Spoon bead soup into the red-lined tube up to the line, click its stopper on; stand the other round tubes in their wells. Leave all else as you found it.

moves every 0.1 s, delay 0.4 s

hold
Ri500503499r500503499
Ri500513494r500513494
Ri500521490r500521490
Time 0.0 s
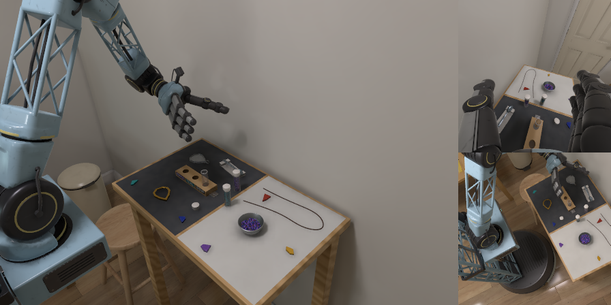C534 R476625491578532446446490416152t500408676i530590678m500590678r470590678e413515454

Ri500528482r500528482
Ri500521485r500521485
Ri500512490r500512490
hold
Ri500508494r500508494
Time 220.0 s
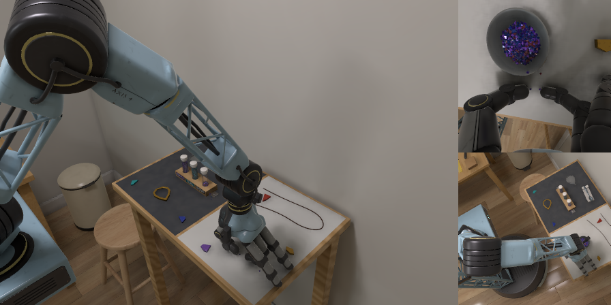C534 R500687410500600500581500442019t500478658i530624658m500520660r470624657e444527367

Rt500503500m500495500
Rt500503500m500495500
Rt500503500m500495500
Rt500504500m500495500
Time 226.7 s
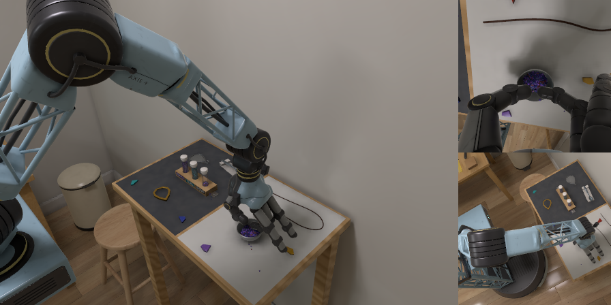C534 R506678429500600500581500442011t500482658i530620661m500516660r470622659e445527375

R500499498
R501496494
R502493486
R503492473500499500500i500503497
R504494461
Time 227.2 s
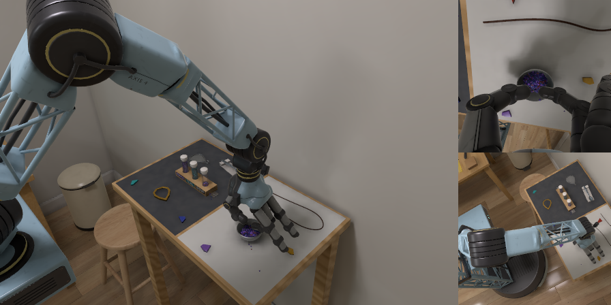C534 R506678429500600500581500442013t500481658i530623658m500517660r470624657e445527375

R505497454500498500500e492498473
R506500452e494500471
R506502452
R505505457500499500500
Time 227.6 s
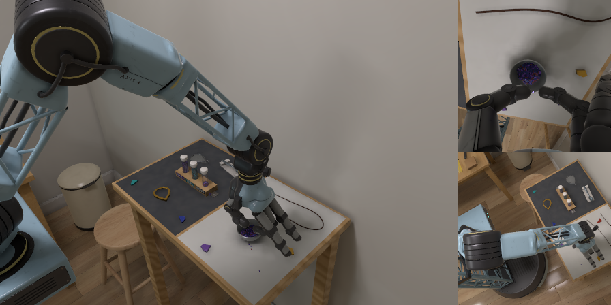C534 R507676422500600500582500442013t500481658i530623659m500517660r470624657e443526371

R503514472
R502522486
R501523496
R500518499
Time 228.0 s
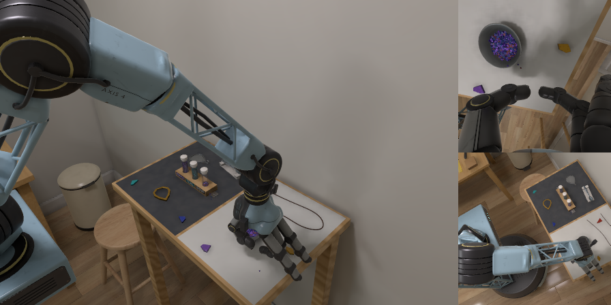C534 R510676403500600500583500444013t500481658i530623659m500517660r470624657e441525361

R499511500e507506500
R499508501e505505499
R500506500
R500505500
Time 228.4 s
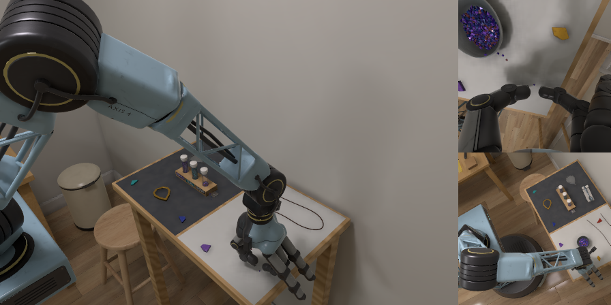C534 R511683397500600500583500444013t500481658i530623659m500517660r470624657e444528357

hold
hold
R500500501t500501500i500502498
R501501502t500504500m500496500
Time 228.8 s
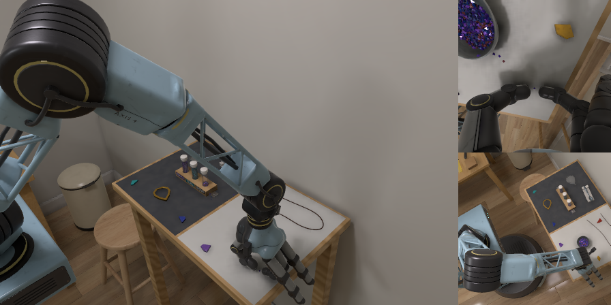C534 R511687397500600500583500444013t500481658i530623659m500517660r470624657e446531357

Rt500505500m500495500
hold
Rt500504500m500496500
Rt500503500m500496500
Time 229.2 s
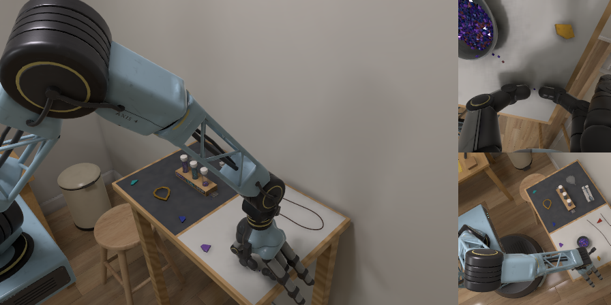C534 R511687397500600500583500444013t500481658i530622659m500517660r470624657e447531357

Rt500503500m500496500
Rt500503500m500496500
Rt500504500
Rm500497500
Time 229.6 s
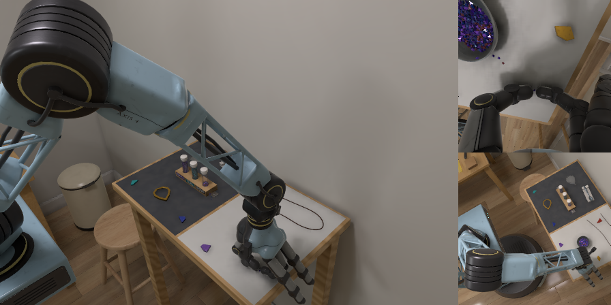C534 R511687398500600500583500444003t500486658i530622660m500512660r470624657e447531358

Rt500501499i500502498m500497499r500499501
Rt500502499i500498501m500495498r500494505
Ri500495504r500493506
Ri500494505r500493506
Ri500496503r500492506
R500500500t500502499r500492506
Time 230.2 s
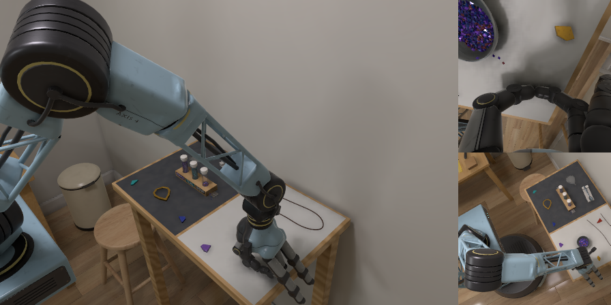C534 R511687398500600500583500444000t500489658i530621660m500509660r470624657e447531358

R500497500i500498501r500492505
R500492500i500498501r500493505
R500485500i500496502r500494504
R499478502i500495503r500494503
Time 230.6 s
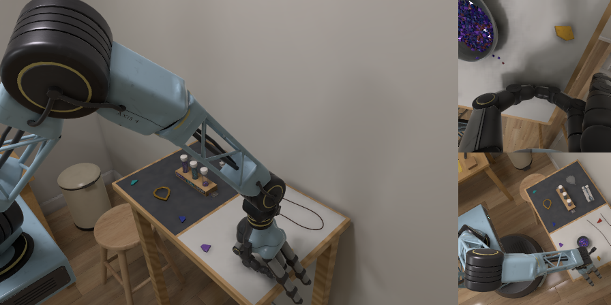C534 R511687398500600500583500444000t500489658i530613667m500508660r470617664e447531357

R499475509500501500500i500494503r500497501
R498476518500503500500i500494503r500498501
R496485532500506501500i500495503r500496502e497494516
R494495542500508501500i500496502e503498523
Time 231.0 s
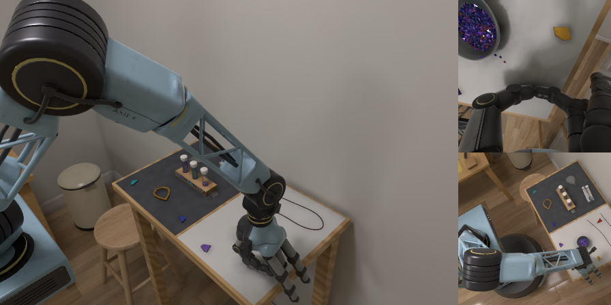C534 R511684397500600500583500444000t500489658i530610668m500508660r470608670e445529357

R493500548500509500500i500497502e507501528
R494501547500509500500e506500529
R495502540500508500500e507502525
R496506531500506500500e507504520
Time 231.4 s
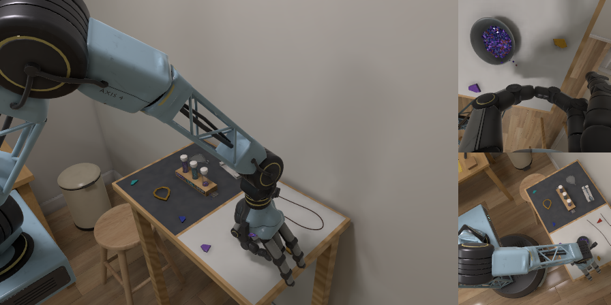C534 R510676404500600500581500441000t500489658i530603672m500508660r470604672e441525361

R497506522500504500500
R497505515
R499503508500501500500
hold
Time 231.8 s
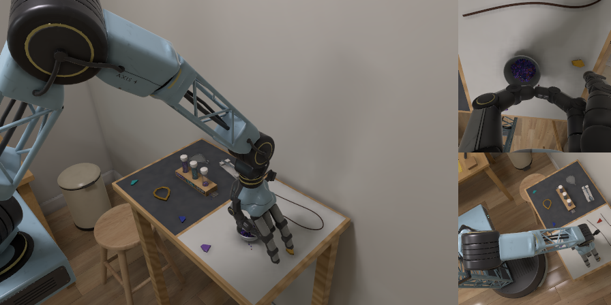C534 R507676422500600500573500431000t500489658i530600674m500508660r470600674e443525372

hold
hold
hold
hold
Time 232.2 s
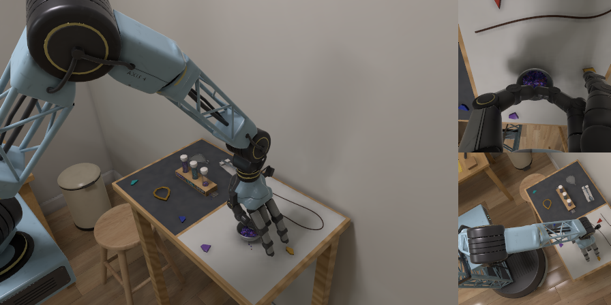C534 R506678429500600500570500429000t500489658i530600674m500508660r470600674e445526377

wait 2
R500498500
R500497500t500498500i500504497m500501499r500504498
R500496500t500487502i500515491m500513500r500515491
R500495500t500479501i500520486m500523501r500520487
R500491500t500478501i500516489m500523500r500518488
R500485500i500513490m500516500r500513490
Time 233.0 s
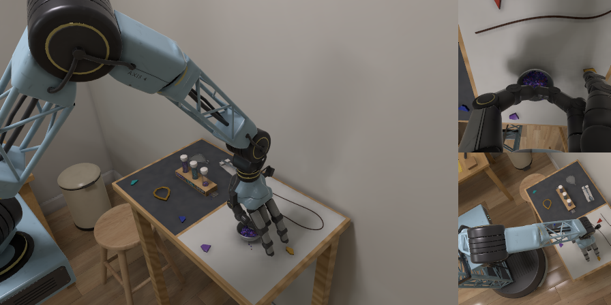C534 R506678429500600500570500429000t500489658i530600674m500508660r470600674e445526377

R500474500501501499500
R499466500502501497500e476482493
R498467499504503493500e469478492
R498474498507506489500t500499499
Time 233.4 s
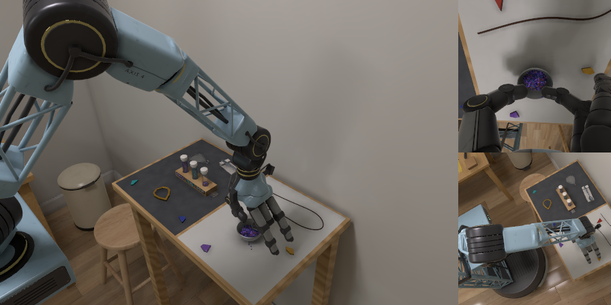C534 R506676429500600500570500429030t500473659i530617663m500526660r470618663e443525377

R498481498509507486500
R497484499510507485500
R497486498509507485500
R497487499509508485500
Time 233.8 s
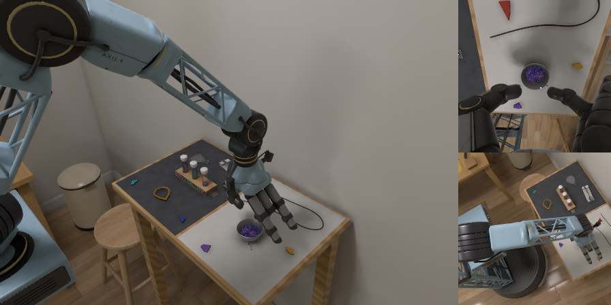C534 R505664429505600502568499427045t500464658i530625657m500533660r470624657e434519374

R497486499509507485500
R497487499509507485500
R498489499508506487500
R498492500506505490500
